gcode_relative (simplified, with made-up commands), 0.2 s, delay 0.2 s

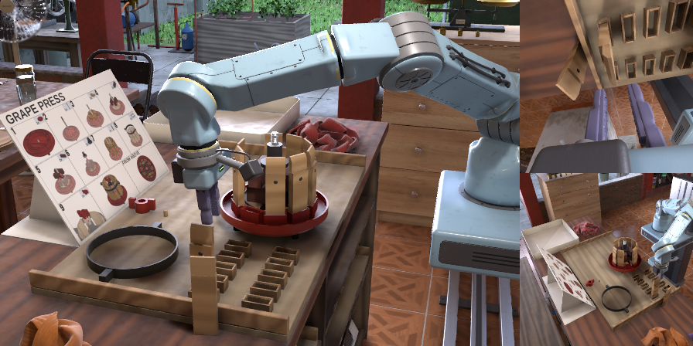R 522 458 181, -10 0 -99, 0 -100 0, 23. Base. Camera 167 1302 621, 28 -88 -37, -95 -30 0

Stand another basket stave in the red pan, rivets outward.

G91 G1 X6.3 Y-0.2 Z-16.6
